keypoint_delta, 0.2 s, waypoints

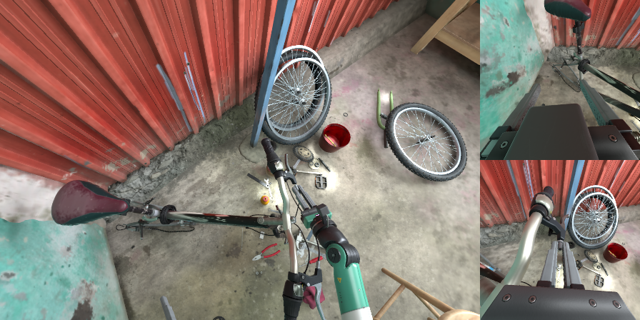R 204 686 154, -24 51 82, 96 0 29, 9. L -240 652 -203, -57 66 48, 65 0 76, 80. Base. Camera 1326, 0 93 36, 100 0 0

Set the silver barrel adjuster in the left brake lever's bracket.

R501501503505499501487501495 L499500501500500500500500500 B500500500
